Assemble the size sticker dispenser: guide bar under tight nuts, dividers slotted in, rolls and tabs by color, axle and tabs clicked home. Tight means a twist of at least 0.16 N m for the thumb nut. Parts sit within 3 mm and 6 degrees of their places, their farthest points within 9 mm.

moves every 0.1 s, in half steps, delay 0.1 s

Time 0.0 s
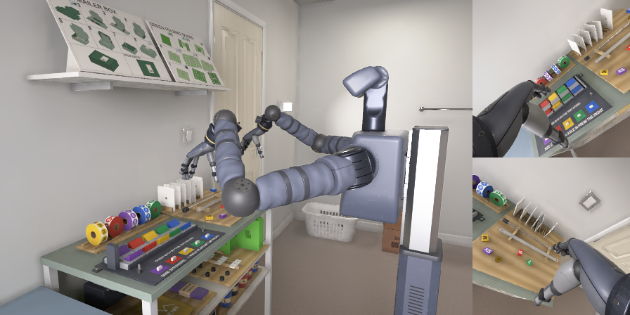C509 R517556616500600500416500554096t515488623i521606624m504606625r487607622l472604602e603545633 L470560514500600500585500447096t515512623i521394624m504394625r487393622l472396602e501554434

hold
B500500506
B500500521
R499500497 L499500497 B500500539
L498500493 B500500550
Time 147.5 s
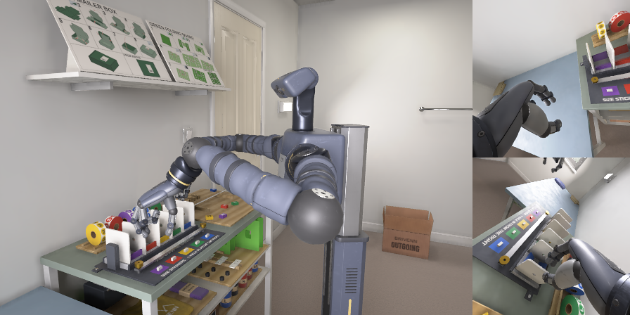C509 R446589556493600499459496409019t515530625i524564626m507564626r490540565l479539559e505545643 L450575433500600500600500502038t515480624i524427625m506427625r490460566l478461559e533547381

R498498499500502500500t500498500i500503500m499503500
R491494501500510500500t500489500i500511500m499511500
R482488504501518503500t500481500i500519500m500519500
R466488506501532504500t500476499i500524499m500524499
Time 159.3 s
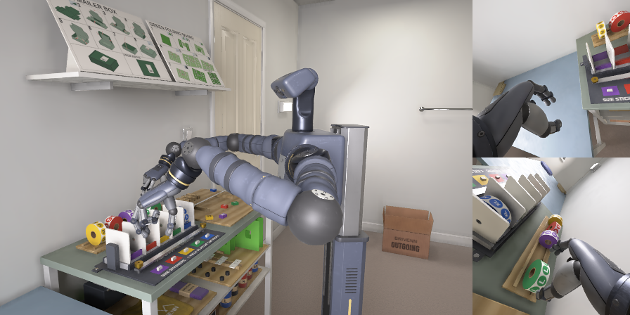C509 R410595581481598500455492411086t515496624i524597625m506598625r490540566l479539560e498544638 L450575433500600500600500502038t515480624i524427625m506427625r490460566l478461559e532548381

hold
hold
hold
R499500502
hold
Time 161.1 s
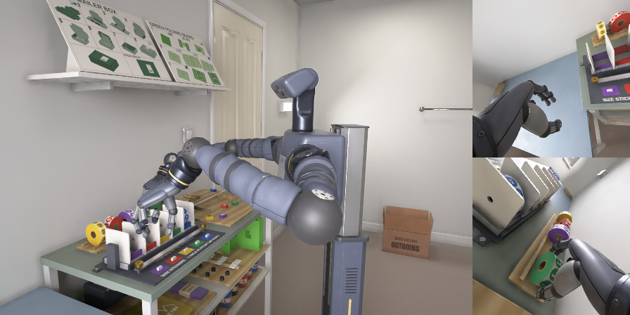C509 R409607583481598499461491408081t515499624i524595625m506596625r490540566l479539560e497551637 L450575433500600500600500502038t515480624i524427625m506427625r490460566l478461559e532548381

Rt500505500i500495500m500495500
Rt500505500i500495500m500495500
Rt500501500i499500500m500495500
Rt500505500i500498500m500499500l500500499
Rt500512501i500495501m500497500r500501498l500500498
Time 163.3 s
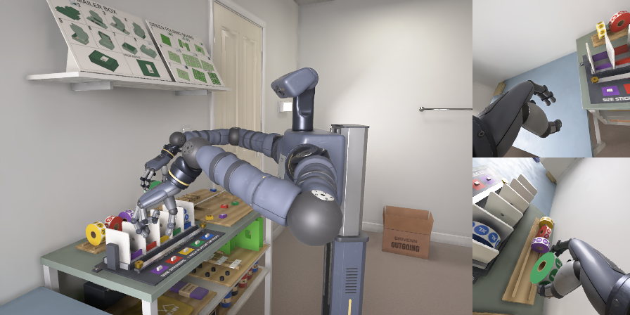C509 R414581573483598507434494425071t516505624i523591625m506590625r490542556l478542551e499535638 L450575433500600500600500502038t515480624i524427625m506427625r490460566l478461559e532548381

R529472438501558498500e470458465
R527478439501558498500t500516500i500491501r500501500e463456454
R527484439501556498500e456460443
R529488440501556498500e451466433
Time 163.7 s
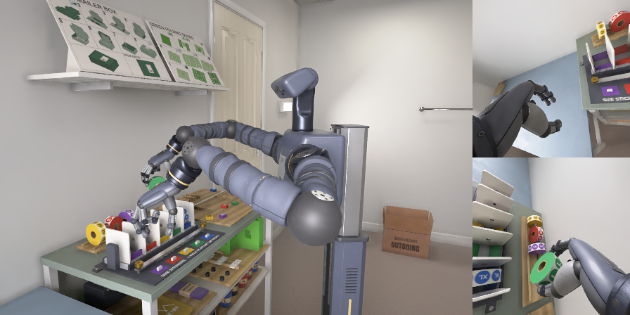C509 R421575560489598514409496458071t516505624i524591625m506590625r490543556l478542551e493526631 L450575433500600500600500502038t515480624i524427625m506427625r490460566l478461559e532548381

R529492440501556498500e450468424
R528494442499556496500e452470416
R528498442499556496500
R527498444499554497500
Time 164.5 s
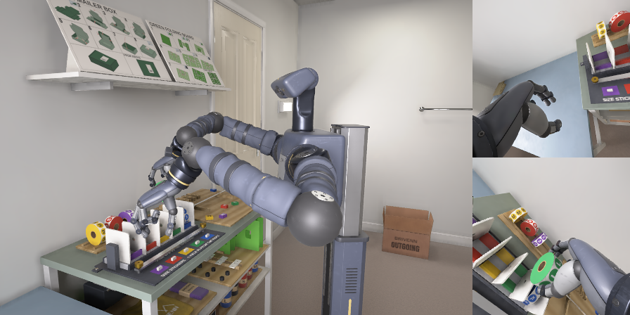C509 R433575536505599516406499535071t515504625i524591626m506590625r490543556l478542551e475518598 L450575433500600500600500502038t515480624i524427625m506427625r490460566l478461559e532548381

R506592489501512498500e482540473
R504580495500506500500e486540485
R503558499e492532493
R502534501e496518494
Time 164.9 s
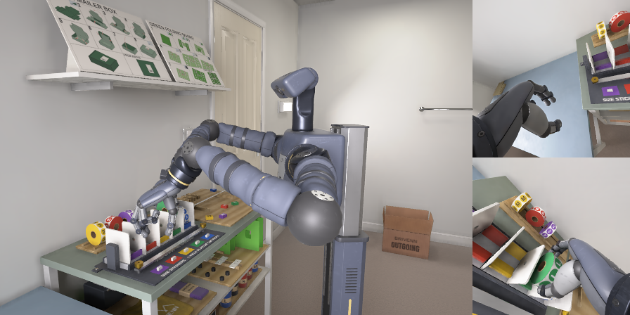C509 R434593533508598516411500545071t515504625i524591626m506590625r490543556l478542551e471526591 L450575433500600500600500502038t515480624i524427625m506427625r490460566l478461559e532548381

R502516501
hold
R500500500
hold
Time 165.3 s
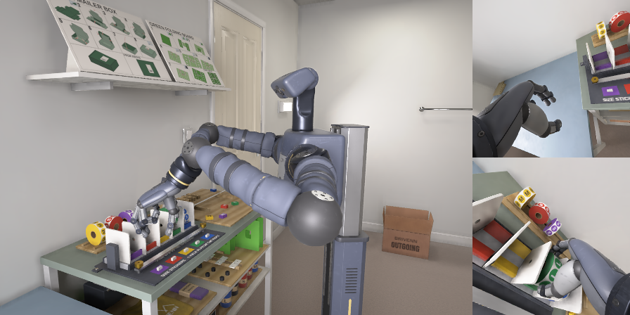C509 R434598533508598516411500545071t515504625i524591626m506590625r490543556l478542551e470529590 L450575433500600500600500502038t515480624i524427625m506427625r490460566l478461559e532548381

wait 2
R500506500497502501500
R500514500495504503500
R501520503496502501500
R499522502
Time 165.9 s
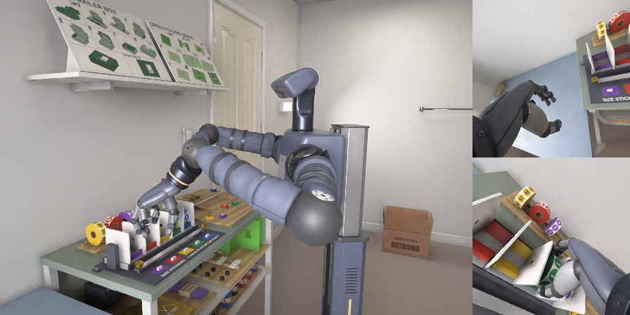C509 R434600533507599513411500546071t515504625i524591626m506590625r490543556l478542551e470530591 L450575433500600500600500502038t515480624i524427625m506427625r490460566l478461559e532548381

R500516500
R500510500
hold
hold
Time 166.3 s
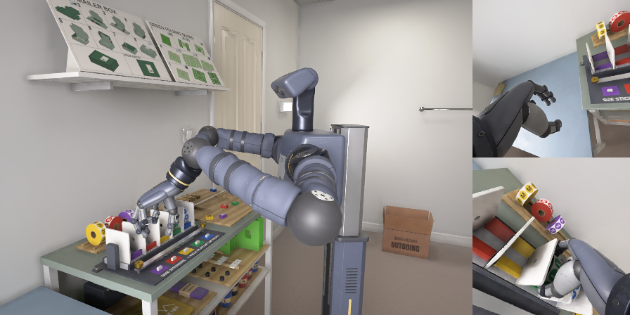C509 R434603533507599513411500546071t515504625i524591626m506590625r490543556l478542551e470532591 L450575433500600500600500502038t515480624i524427625m506427625r490460566l478461559e532548381

hold
Rt500508500i500496500m500496500
Rt500501500i500501500m500500501
R500498500t500499500i500502500m500502500
R500496500t500497500i500503500m500503500
R502490501t500496500i500503500m500504499
R502482501t500492500i500507500m500507500r500499502l500499501
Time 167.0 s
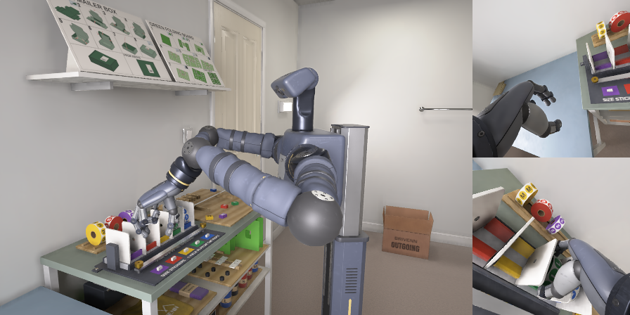C509 R434603533507599513411500546077t515501624i524594626m507593625r490543556l478542551e470532591 L450575433500600500600500502038t515480624i524427625m506427625r490460566l478461559e532548381

R500474500i500505500r500500504l501497503
R500468500r500499504l501498505
R500478500
Rr500497504l500500502
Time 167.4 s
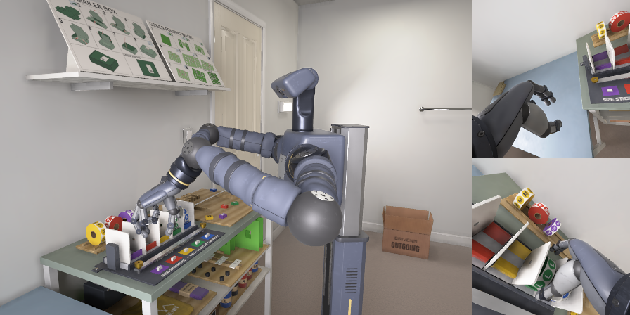C509 R434597533507599513411500546090t515494624i524599626m507599625r490542560l479539555e470530592 L450575433500600500600500502038t515480624i524427625m506427625r490460566l478461559e532548381

Rr500498505l500500502
R500500500r500498503
R500496500r500500502l500500502 L499498504t500504500i500495500m500495500
R501482503 L492494516500502500500t500513500i500487500m500487500
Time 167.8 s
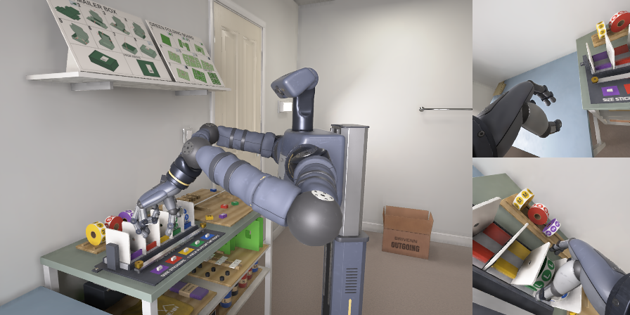C509 R434597533507599513411500546090t515494624i524599626m507599625r490540565l478539557e470529592 L450575433500600500600500502038t515480624i524427625m506427625r490460566l478461559e532548381

R503464511500498500500r500501501l500500502e509472516 L483492537497504501500t500520500i500479500m500480500
R506450538497492501500 L467498567497508501500t500519500i500481500m500481500
R512444565495486503500l501500501 L456504593496512501500t500512500
R516450585495482503500 L448506611495512503500
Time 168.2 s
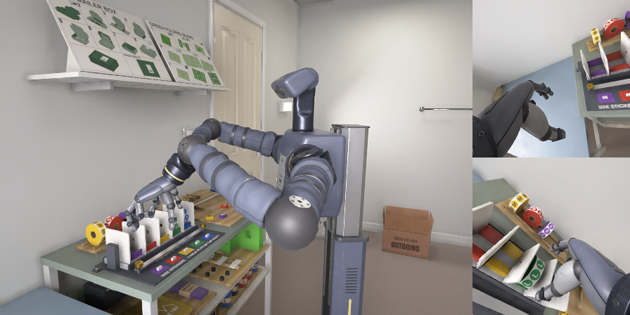C509 R435589538506599512409500542090t515494624i524599626m507599625r490540566l478539559e473524596 L445574443499600499600501497082t515501625i524404626m506405626r490460566l478461559e523551384

R519456595495482503500 L446510617494512504500e390520569
R520464597493480502500 L444514616494514504500e399514576
R521468596494480500500 L445516614497514503500e408512581
R520472597496480501500 L447518615497514503500
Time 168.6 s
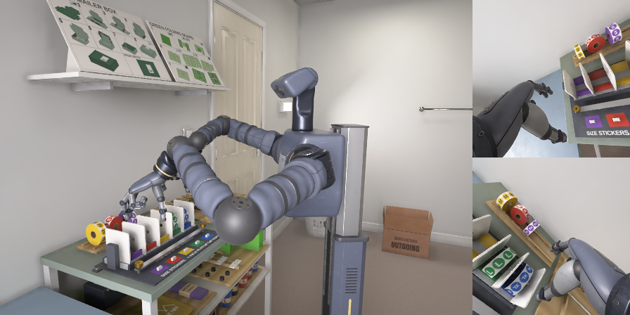C509 R439580558503600508404500529090t515494624i524599626m507599625r490540566l479539559e485521620 L433577468497600495599503487087t515504625i524402626m506402625r490460566l478461559e499556398

R519476599494480500500e600522599 L445518614496514505500
R519480599493478502500e607526589 L445518614496514505500
R519482599493478502500 L447520615496512505500
R520486597494480500500 L447522613496512505500
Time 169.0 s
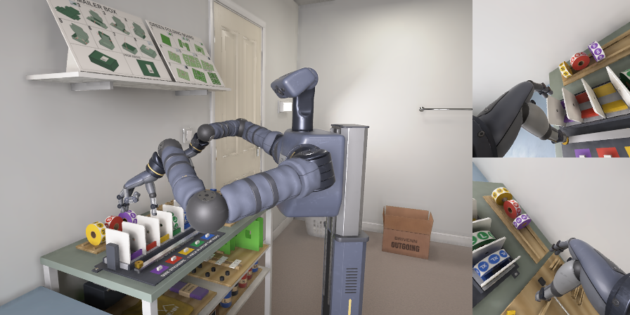C509 R443575579500600504401500513090t515494624i524599626m507599625r490540566l479539559e506526642 L421581493494600492597504477087t515504625i524402626m506402625r490460566l478461559e482557418

R518492592494482500500 L445522612496514505500
R513500574496486501500 L443522612498514506500
R509506549498490499500 L443524612498514506500
R504508525500494500500 L444526610498514506500e478488609
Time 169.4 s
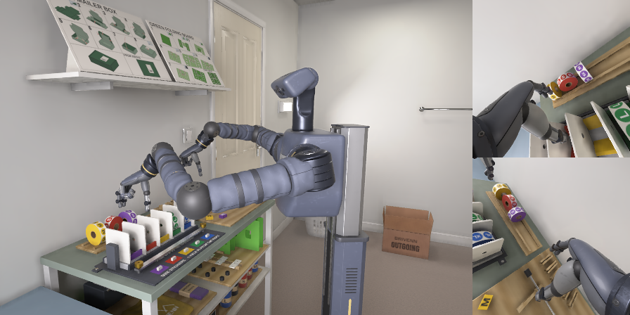C509 R447574597500600500400500501090t515494624i524599626m507599625r490540566l479539559e527535653 L409585517490599490594506467087t515504625i524402626m506402625r490460566l478461559e473558441

R501506509 L444528610498514506500
L446528604498512506500e495482614
L453530596499512504500e502468608
L463526572499510504500e507468587
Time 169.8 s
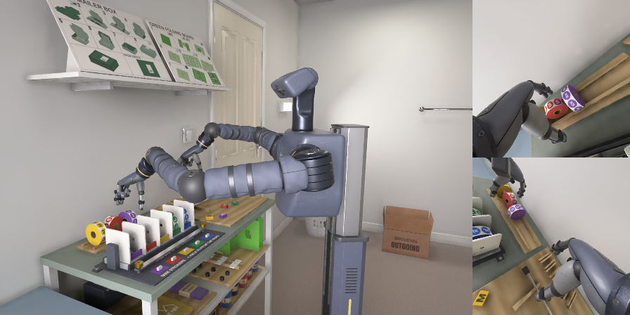C509 R447575599500600500400500499090t515494624i524599626m507599625r490540566l479539559e531536654 L397592541487598488591507458087t515504625i524402625m506402625r490460566l478461559e470555465

L474520546501506504500e509482560
L484514522e506488532
L492506506e503494509
L496502499e499498502
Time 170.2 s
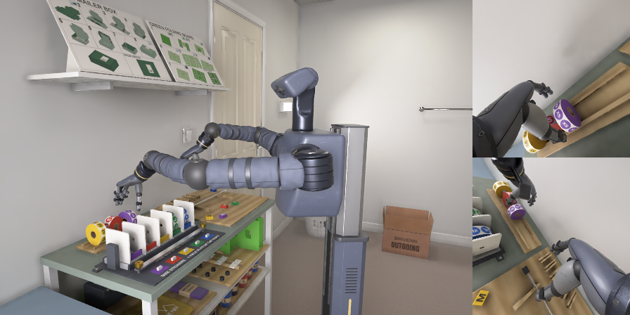C509 R447575599500600500400500500090t515494624i524599626m507599625r490540566l479539559e531536654 L393595550485598488589508455087t515504625i524402625m506402625r490460566l478461559e471550480

L500502500
L500502500
R500500500
hold
hold
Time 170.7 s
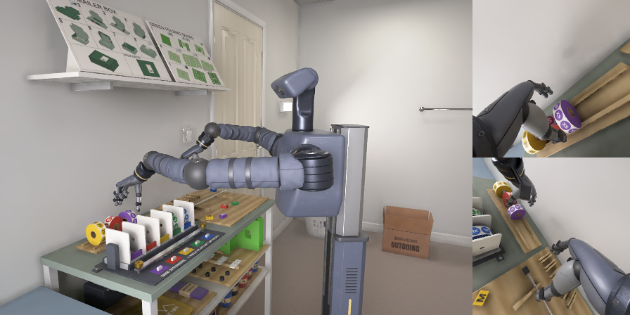C509 R447575599500600500400500500090t515494624i524599626m507599625r490540566l479539559e531536654 L392596550484598489589509455087t515504625i524402625m506402625r490460566l478461559e471550481

hold
L501522498
L499544497
L499552497
L498546499
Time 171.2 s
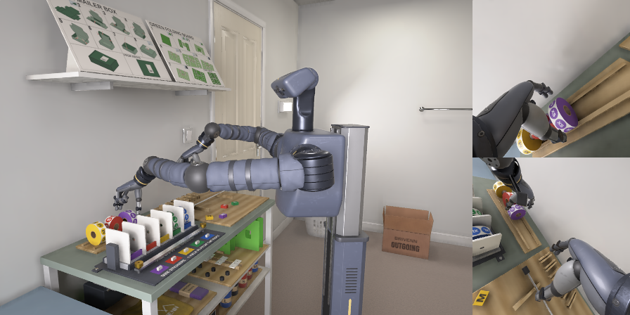C509 R447575599500600500400500500090t515494624i524599626m507599625r490540566l479539559e531536654 L392602550484598489589509455087t515504625i524402625m506402625r490460566l478461559e472552481

L500530500
L500512500
L500502500
hold
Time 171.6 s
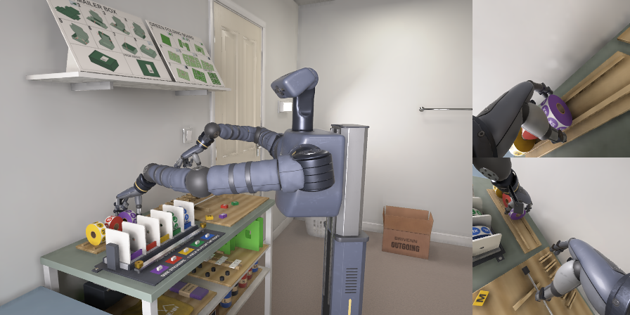C509 R447575599500600500400500500090t515494624i524599626m507599625r490540566l479539559e531536654 L392607550484598489589509455087t515504625i524402625m506402625r490460566l478461559e472556482

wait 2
Lt500496500i500505500m500505500
hold
Lt500496500i500504500m500505500
Lt500496500i500504500m500505500
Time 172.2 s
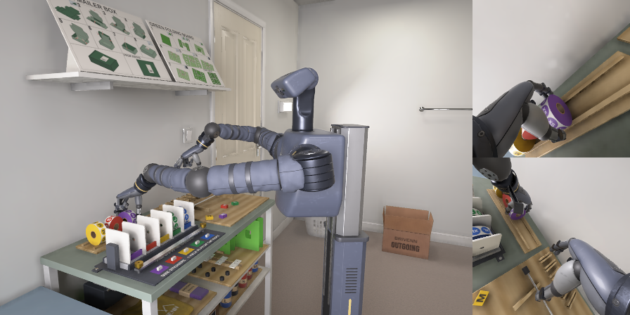C509 R447575599500600500400500500090t515494624i524599626m507599625r490540566l479539559e531536654 L392607550484598489589509455079t515500625i524407626m506406625r490460566l478461559e472556482

Lt500496500i500504500m500505500
Lt500496500i500500499m500505500
Lt500497500i500501500m500501500
Lt500491501i500504501m500504500r500500498l501499498
Lt500485500i499508501m500507499r500500497
Lt500484500i499508500m500508499r500500497l501499497
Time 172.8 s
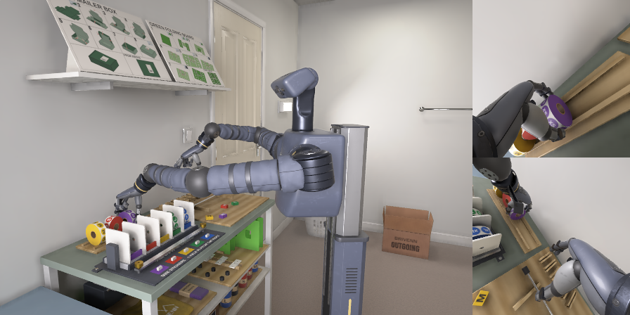C509 R447575599500600500400500500090t515494624i524599626m507599625r490540566l479539559e531536654 L392607550484598489589509455073t515497625i524409625m506409626r490460566l478461559e472556482

Li499509500m500509499r500500497
Lr500500497l500500498
Lr500500497l500500498
Lr500500497l500500498
hold
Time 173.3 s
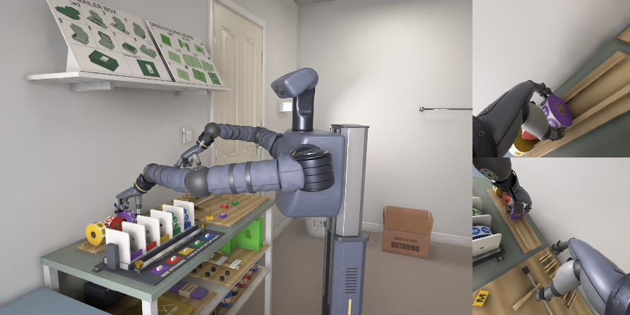C509 R447575599500600500400500500090t515494624i524599626m507599625r490540566l479539559e531536654 L392607550484598489589509455071t515496625i523410625m506410625r490460561l479460555e472556482

L501488498r500499497l500499498
L501466498
L503438492
L508412482498500499500r500499499l500499498e490452467
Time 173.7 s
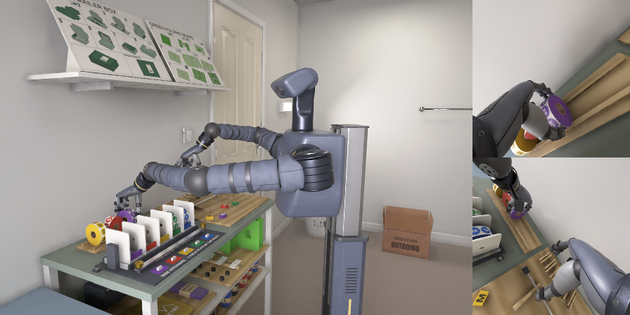C509 R447575599500600500400500500090t515494624i524599626m507599625r490540566l479539559e531536654 L392604550484598489589509455071t515496625i523410625m506410625r490459558l478459552e472555481

L513402462e486448447
L517406442499500497500e487446426
Re500504500 L524424424499500496500r499499499e489452412
L528438410499500496500e494464403
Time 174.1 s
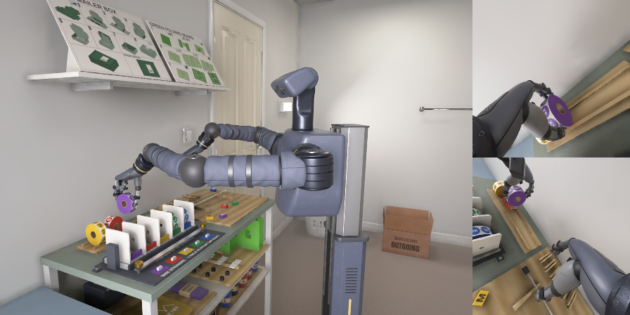C509 R447575599500600500400500500090t515494624i524599626m507599625r490540566l479539559e531536654 L395585542485598488589508455071t515496625i523410625m506410625r490458557l478458551e469544470

L531454403497500495500e506478394
L531468396497500495500e512486394
L532480393497500495500e518496396
L534486391497500495500e527496395
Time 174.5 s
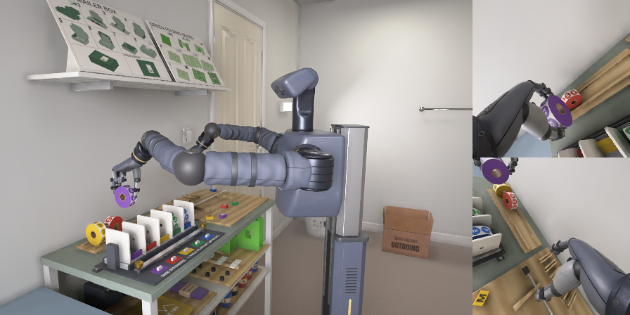C509 R447575599500600500400500500090t515494624i524599626m507599625r490540566l479539559e531537654 L400575525487598487589506455071t515496625i523410625m506410625r490458556l478458550e470539448

Re500496500 L534494393498500493500e533500401
L532498399e534500410
L526512416497500495500
L520534435
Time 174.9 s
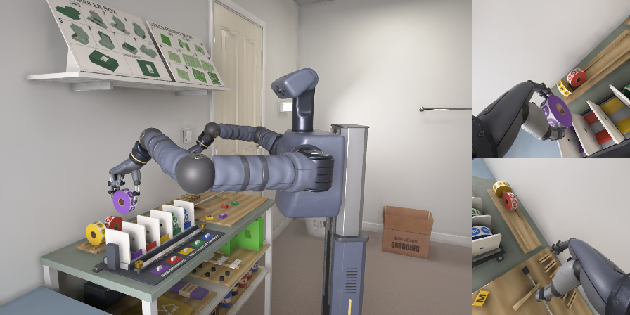C509 R447575599500600500400500499090t515494624i524599626m507599625r490540566l479539559e531536654 L408573499490598486589502454071t515496625i523410625m506410625r489458556l478458550e476538427

L512560458
L506588475
L504594487499500497500
L502580494
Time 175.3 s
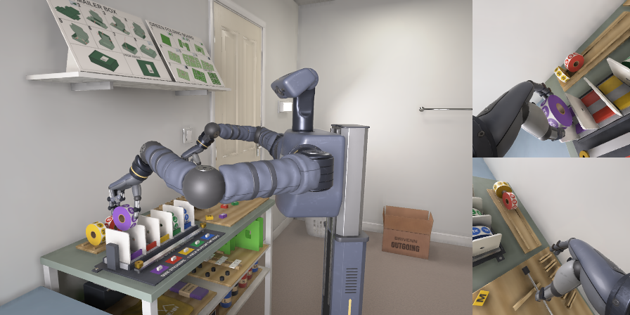C509 R447575599500600500400500500090t515494624i524599626m507599625r490540566l479539559e531536654 L411585489491598485589501454071t515496625i523410625m506410625r489458556l478458550e481545418

L503552499
L502526501
L502508501
L500504500
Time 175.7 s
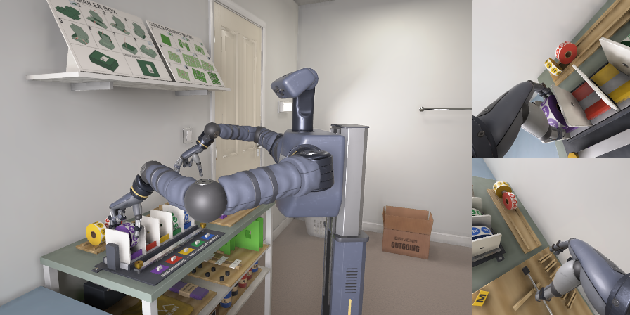C509 R447575599500600500400500500090t515494624i524599626m507599625r490540566l479539559e531536654 L411597488492598484589500454071t515496625i523410625m506410625r489458556l478458550e482551417

hold
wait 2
L502498501
hold
hold
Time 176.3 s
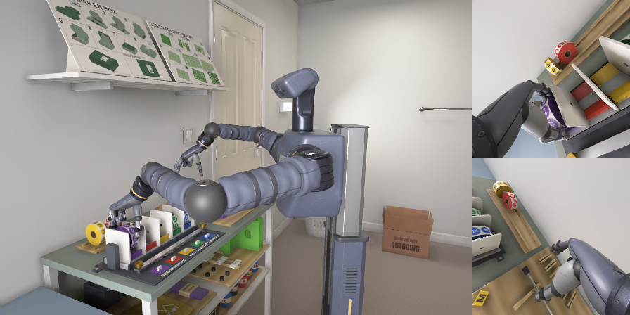C509 R447575599500600500400500500090t515494624i524599626m507599625r490540566l479539559e531536654 L411598488492598484589500454071t515496625i523410625m506410625r489458556l478458550e482552417

hold
L498508499502500501500
L496516499
L498522499502500501500e503506497
L500522500e499504502
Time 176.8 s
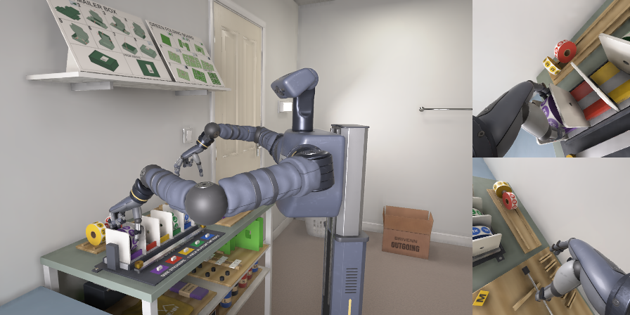C509 R447575599500600500400500500090t515494624i524599626m507599625r490540566l479539559e531536654 L411600488492599485589500454071t515496625i523410625m506410625r489458556l478458550e482553417

L500516500
L500510500
hold
hold
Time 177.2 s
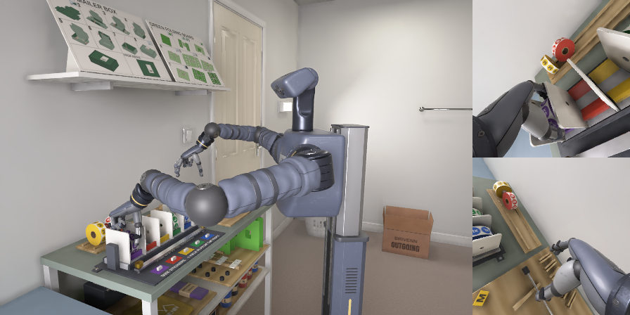C509 R447575599500600500400500500090t515494624i524599626m507599625r490540566l479539559e531536654 L411604488492599485589501454071t515497625i523410625m506411625r489458556l478458550e482554417

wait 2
Lt501488500i500506500m500506499
L500500500t500496500i500502500m500502500
L500498500t500501500i500499500m500499500
L500496500t500502500i500498500m500498500
L500490500t500503500i500497500m500497500
L500482500t500504500i500496500m500496500
L500474500t500506500i500493500m500492500r500500503l501502504
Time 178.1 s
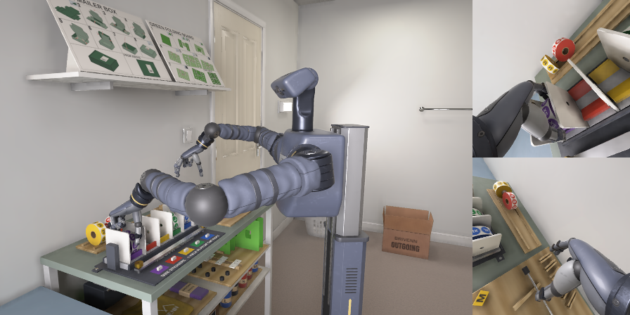C509 R447575599500600500400500500090t515494624i524599626m507599625r490540566l479539559e531536654 L411603488492599485589501454077t515500624i524408625m506409625r489458556l478458550e482553417

L500468500r500501504l500501503
L500478500r500502507l501502505
L502492501r500500504l500501503
Lr500500503
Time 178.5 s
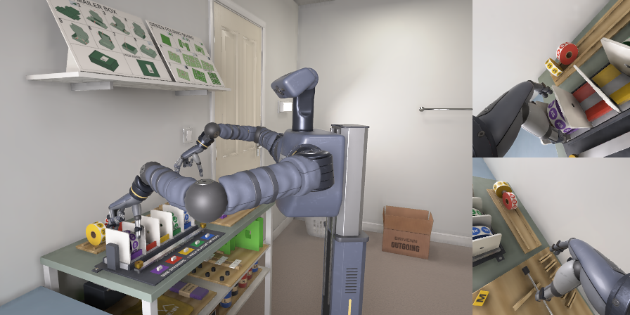C509 R447575599500600500400500500090t515494624i524599626m507599625r490540566l479539559e531536654 L411597488492599485589501454090t515506624i524401625m506401625r490459561l478460554e482551417

Lr500500502l500500502
L498498499t500499500i500501500m500501500r500501503l501500503
L491484508502500501500t500494501i500503501m500503500r500501502
L479470518503500503500t500499500i500501500m500501500r500500502l501500502
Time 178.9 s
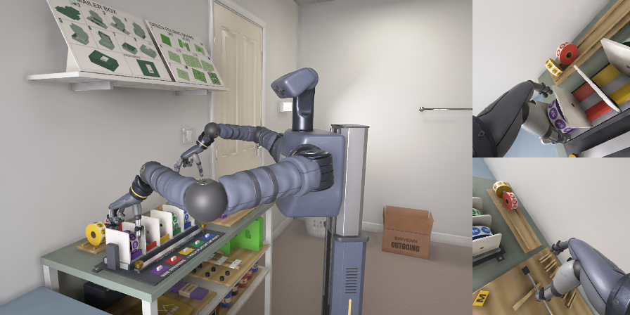C509 R447575599500600500400500500090t515494624i524599626m507599625r490540566l479539559e531536654 L411597488492599486589501454089t515505624i524401625m506401625r490460565l478461558e482551417

L459458535504500508500r500500501
L442454548504500512500
L432458559506500515500
L427466562508500515500e471490566
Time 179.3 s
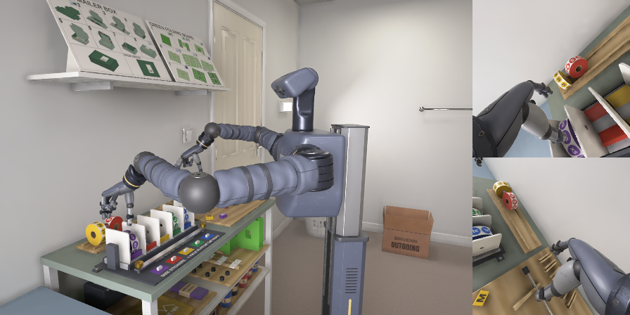C509 R447575599500600500400500500090t515494624i524599626m507599625r490540566l479539559e531536654 L401588497486598489589508455087t515504625i524402625m506402625r490460566l479461560e478549424

L423476565509500518500e474494571
L423490565507500517500e475502580
L429518561507500517500e480514578
L439542551506500515500e487526571
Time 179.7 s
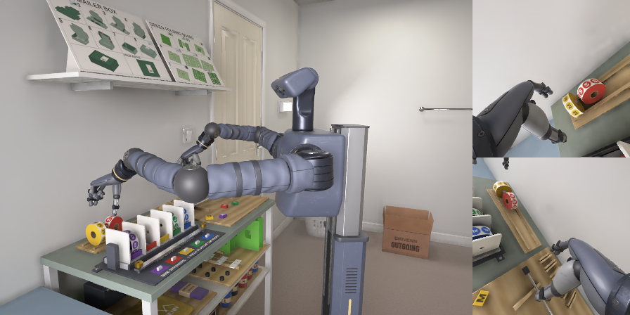C509 R447575599500600500400500500090t515494624i524599626m507599625r490540566l479539559e531536654 L384584511475597494587520455087t515504624i524402625m506402625r490460566l479461560e472547440

L459552533503500509500
L480550515503500505500
L495534503
L500518500
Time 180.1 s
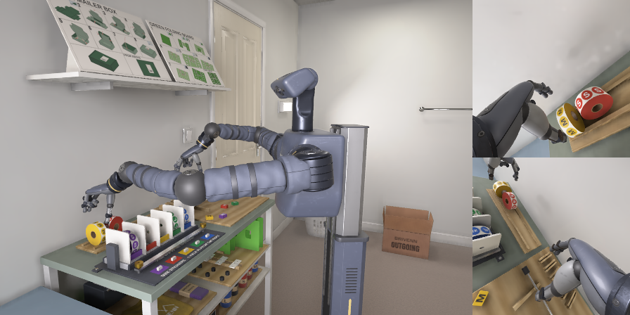C509 R447575599500600500400500500090t515494624i524599626m507599625r490540566l479539559e531536654 L376594517470595496586525456087t515504624i524402625m506402625r490460566l479461560e470553452

hold
hold
hold
hold
L501500498
